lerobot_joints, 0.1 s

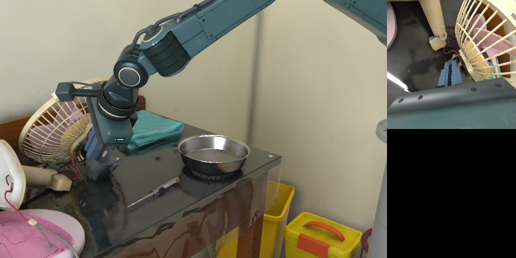R joints -17 58 70 37 30 -32, 649 35 75, 37 -43 -82, 29 -79 55, 5. Camera 537 856 426, -8 -93 -35, -100 7 4
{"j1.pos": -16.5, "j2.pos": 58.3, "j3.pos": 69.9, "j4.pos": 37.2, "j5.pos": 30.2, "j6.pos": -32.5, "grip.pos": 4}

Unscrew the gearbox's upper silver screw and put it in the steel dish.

{"j1.pos": -16.9, "j2.pos": 58.3, "j3.pos": 70.0, "j4.pos": 37.5, "j5.pos": 30.5, "j6.pos": -53.5, "grip.pos": 0}
